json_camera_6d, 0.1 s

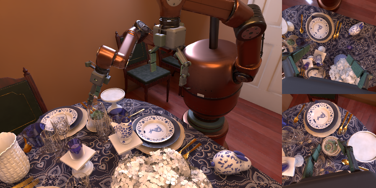R -256 19 957, -37 73 58, 23 -53 81, 70. L 96 -61 659, 3 84 54, 63 40 -67, 138. Camera 723, -3 -84 -54
{"right": {"position": [-0.256, 0.019, 0.957], "rotation": [-0.900, -0.434, -0.029, 0.232, -0.535, 0.813], "gripper": 0.070}, "left": {"position": [0.096, -0.061, 0.659], "rotation": [0.779, -0.360, 0.513, 0.626, 0.403, -0.668], "gripper": 0.138}}

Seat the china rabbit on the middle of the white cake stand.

{"right": {"position": [-0.243, -0.006, 0.937], "rotation": [-0.900, -0.435, -0.029, 0.231, -0.533, 0.814], "gripper": 0.070}, "left": {"position": [0.096, -0.062, 0.659], "rotation": [0.779, -0.359, 0.514, 0.626, 0.403, -0.668], "gripper": 0.138}}
